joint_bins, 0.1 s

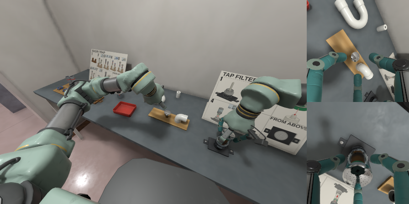R joints -58 136 55 119 -99 83 142, 429 -225 92, 0 -1 -100, 18 98 0, 57, tips 0 -37 146, 31 18 147, -32 19 146. L joints 83 33 -65 129 -164 126 26, 509 98 168, 60 -15 -79, 76 -20 61, 51, tips 0 33 147, 29 -17 146, -29 -17 146. Torso joints 257. Base. Head 15 40. Camera 108 21 502, 74 20 -65, 26 -97 0

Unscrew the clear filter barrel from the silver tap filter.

128 128 128 128 128 128 128 86 128 128 128 128 128 128 128 128 128 128 128 128 128 128 128 128 92 128 128 128 128 128 128 128 128 128 128 128 128 128 128 128
